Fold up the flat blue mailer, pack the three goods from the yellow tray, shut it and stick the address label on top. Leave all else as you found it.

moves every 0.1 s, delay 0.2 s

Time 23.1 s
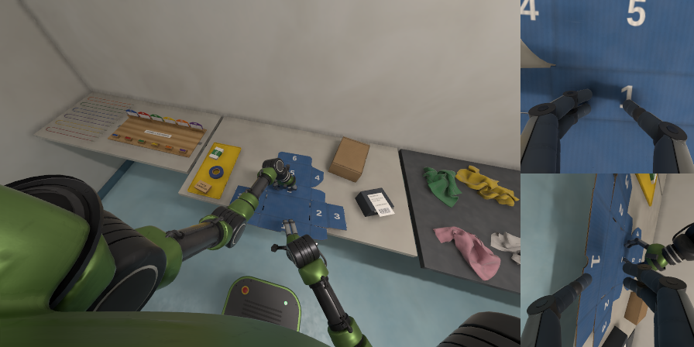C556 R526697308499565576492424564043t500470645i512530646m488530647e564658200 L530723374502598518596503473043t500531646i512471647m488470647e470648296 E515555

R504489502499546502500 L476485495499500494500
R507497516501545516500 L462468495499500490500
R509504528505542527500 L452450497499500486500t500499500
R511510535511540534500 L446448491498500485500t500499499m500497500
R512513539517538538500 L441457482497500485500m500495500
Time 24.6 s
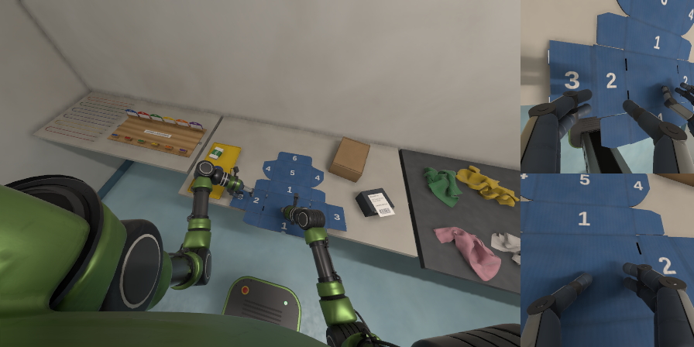C556 R540716339524584549596485477043t500470645i512530646m488530647e553661221 L478702350543590503588459475043t500531646i512471647m488471647e446660268 E515555

R501518500501501501500 L491542445492503488500
L495545462494502489500
L502545478495501491500
Rt500498501 L511540490497500493500
L520530493498500495500
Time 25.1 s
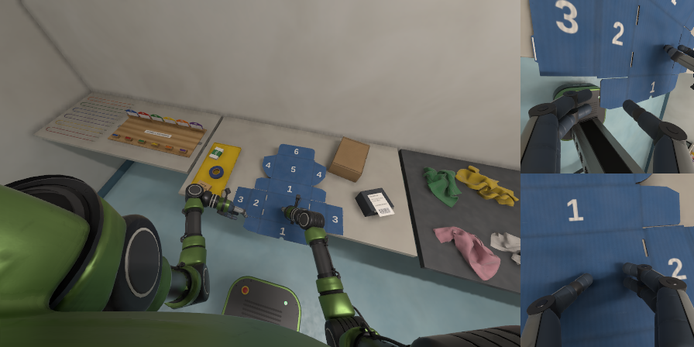C556 R541723342523584550596490473042t500471645i512530646m488530646e553662225 L473717331556582493579444478043t500531646i512471647m488471647e446662258 E515555

R502509498t500497502 L529518494
Rm500498501 L531501493500500500500
Rt500496502m500497501 L528483494500500502500
L525469494501500504500
Rt500495502 L525463494501500505500
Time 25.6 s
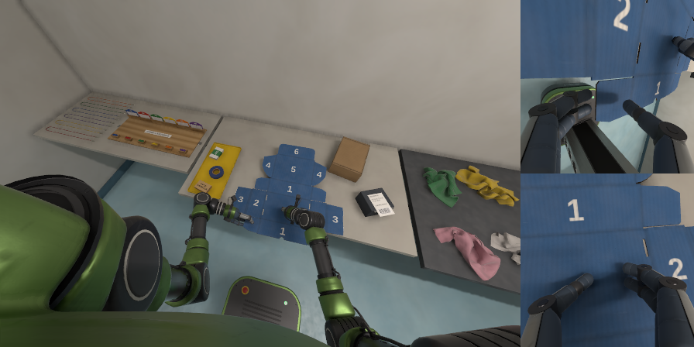C556 R541723342522584550596490473042t500471645i512530646m488531646e553662225 L482725328561579491576439479043t500531646i512471647m488471647e446661258 E515555

L529464492502500506500
Rm500497500 L535469491502500507500
Rt500495501 L540478489502500507500i500502500
Rt500494501 L544488489502500506500
L544500488502500506500m500501500
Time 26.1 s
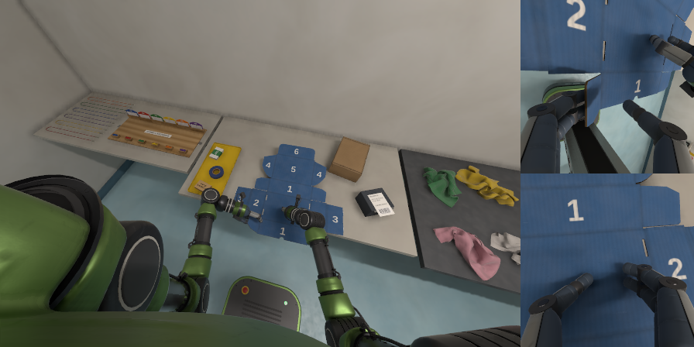C556 R541723342522584550596490474042t500471646i512530646m488530647e553662225 L492713326554584492581446478044t500531646i512469647m488470647e447662250 E515555

L543512489502500506500i500502500
L537523490502500506500i500502500
L530533492501500505500m500501500
Rt500494501 L521532495501500504500i500500499
Rt500494502 L512523497i500499500
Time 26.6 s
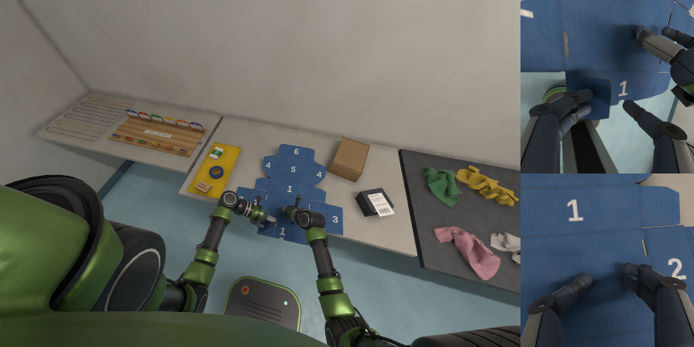C556 R541723342522584550596490474042t500470645i512530646m488530646e553662225 L508715321546589494585454476043t500531646i512471647m488470647e445661246 E515555

Lm500501500
Rt500493502m500497501
L498494501500500499500
L492476503501499497500i500497502
L483460507502498495500
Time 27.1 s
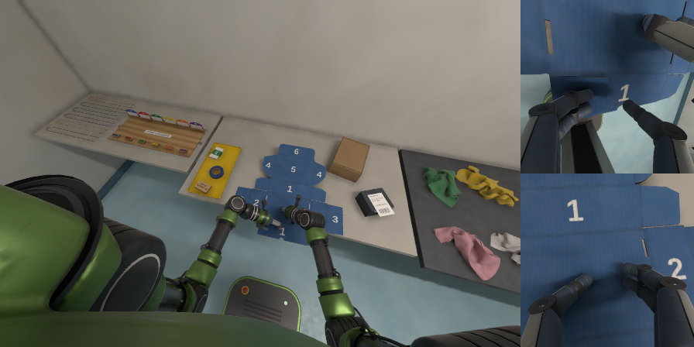C556 R542723342522584550596490473042t500470646i512530646m488530647e553662225 L511721320543590496587457476042t500531646i512472645m488471647e445661248 E515555

L473450511503497494500i500499500m500499500
Rm500498500 L465450515504497494500
Rt500493501 L459453518505497494500
L463463517
L474477512503498497500
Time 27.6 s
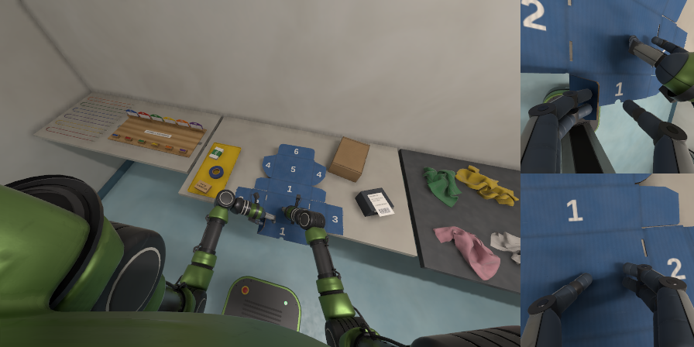C556 R541723342522584550596490473042t500470646i512530646m488529647e553662225 L503706324549587500585452477043t500531646i512470647m488471647e444661244 E515555

L487489506
hold
Rm500499500
hold
hold
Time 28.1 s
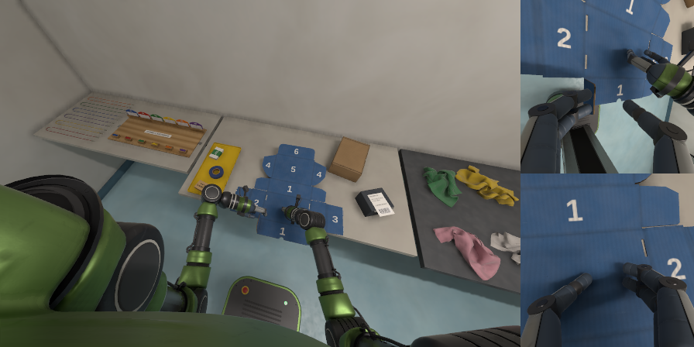C556 R541723342522584550596490473043t500470645i512530646m488529647e553662225 L495698327552585504583450477043t500531646i512470647m488471647e446661243 E515555

hold
hold
L501501502
L501502503
Rt500492501
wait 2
Rt500492502
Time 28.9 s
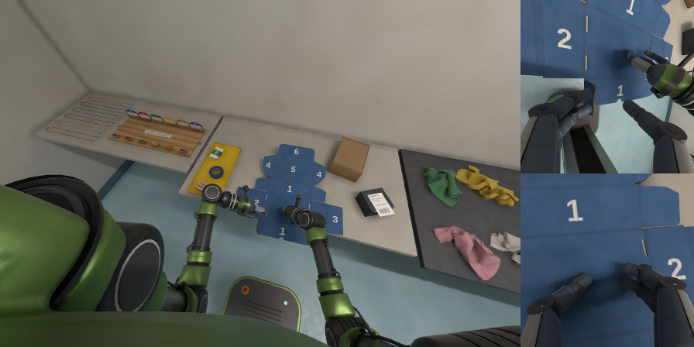C556 R541723342522584550596490473042t500470645i512530646m488529646e553662225 L495699328552585504583450477043t500531646i512470647m488471647e446661244 E515555

hold
L500500502
Rm500500501 L501499518503498500500
L502499539506496501500
L503499558510493501500
Rt500492502 L503499568512492501500
L504499571513491500500
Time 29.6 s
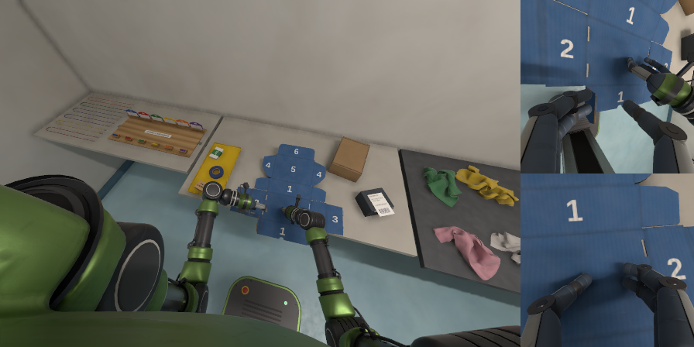C556 R541723342522584550596490473043t500470645i512530646m488529647e553662225 L496699334552585508584451477043t500531646i512470647m488471647e446661246 E515555

L504499572513491501500
L503502572512492501500
L501507572510494502500
Rt500491502 L499514571508496503500
L497521570505497504500
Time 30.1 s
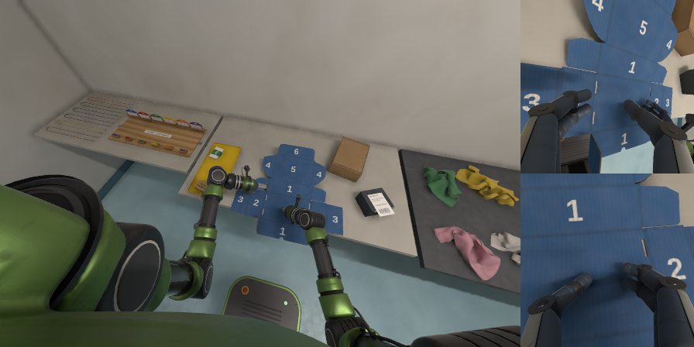C556 R541723342522584550596491473042t500470646i512530646m488529647e553662225 L497699361549583527587455479043t500531646i512470647m488471647e447661262 E515555

L495526568503498505500
L495529566502499505500
L496533553
L499537536501500501500
L503538519500500498500
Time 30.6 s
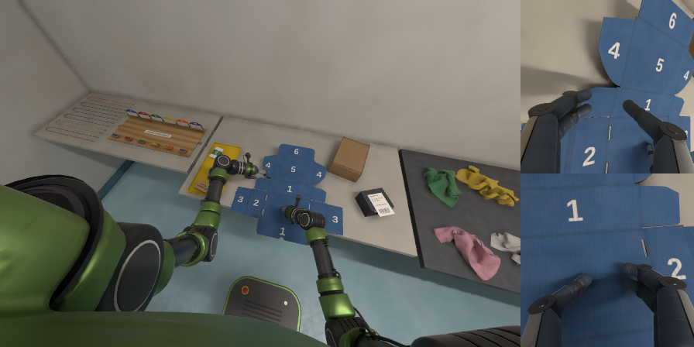C556 R541723342522584550596491473042t500470646i512530646m488529647e553662225 L496707387544583533590461479043t500531646i512470647m488471647e449656285 E515555

Rm500501500 L508536507499500495500
L515526500498500492500
L520514496497500489500
Rt500490501 L518495490497500487500
L513477485496499485500
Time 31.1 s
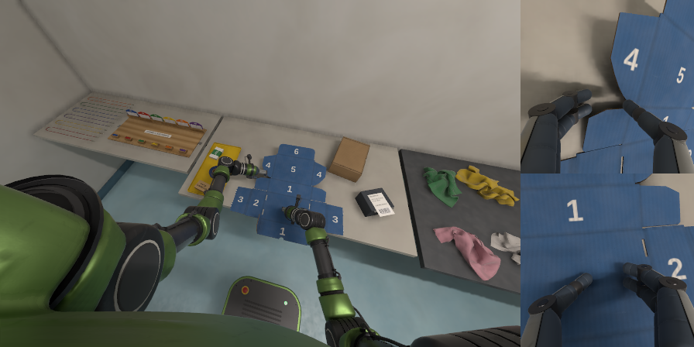C556 R541723342522584550596491473042t500470646i512530646m488530646e553662225 L499720393548581532587456479043t500531646i512470647m488471647e450650300 E515555

L513467481
Rm500500501 L519464477499500494500
Rt500490502 L530469477500500500500
L540478479502500505500m500502500
L546490484502500507500m500503500
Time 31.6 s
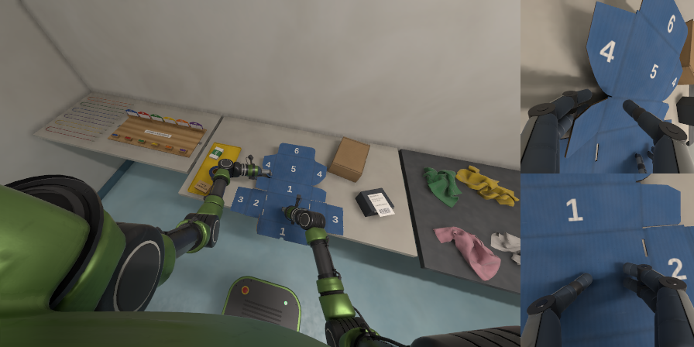C556 R542723342522584550596491473043t500470645i512530646m488530646e553662224 L506711387559575529581444481044t500531646i512470647m488468647e450652294 E515555

L548503489502500507500m500504500
Rt500490502 L545517494502500507500
Rm500501501 L541526498502500508500m500504500
L529525501m500505499
L517517501501500504500
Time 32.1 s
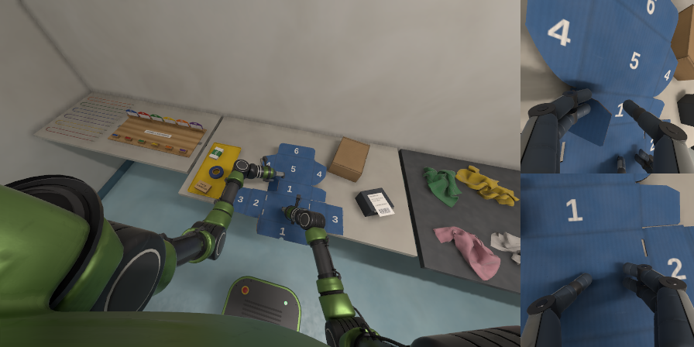C556 R541723342522584550596491473043t500470645i512530646m488529646e553662225 L522710382552579531585452480044t500531646i512470647m488469647e455655287 E515555

Rt500490502
hold
L494491497500500499500m500499500
L486477494499500498500
L477467492m500498501
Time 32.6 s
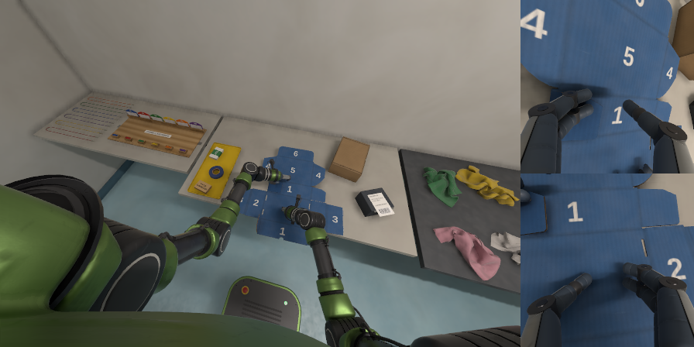C556 R541723342522584550596491473043t500469645i512530646m488529646e553662225 L527715383548581532587456479042t500531646i512470647m488473646e459654290 E515555

L470462493m500498501
L465462494500500500500m500498501
Rm500502502 L463464496500500502500
L471473498m500499500
L481484498500500503500
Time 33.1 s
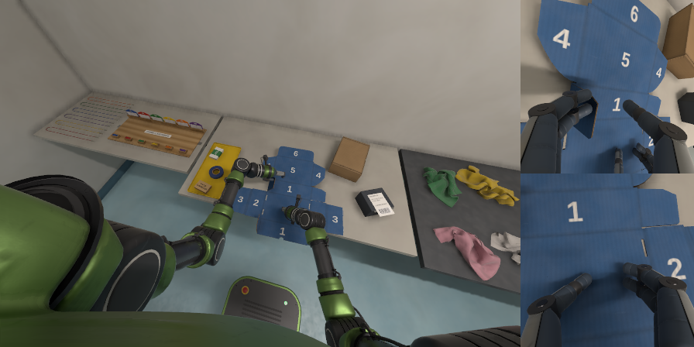C556 R541723342522584550596491473043t500469645i512530646m488529646e553662225 L518703380550581532587455479043t500531646i512470647m488471647e454656284 E515555

L490496481503500510500
R501509499 L494505458506500521500
R510495496497498503500m500503501 L502520445508500530500
R523477493494497509500 L511535446509499535500
R537465485490496516500 L520548457509500533500
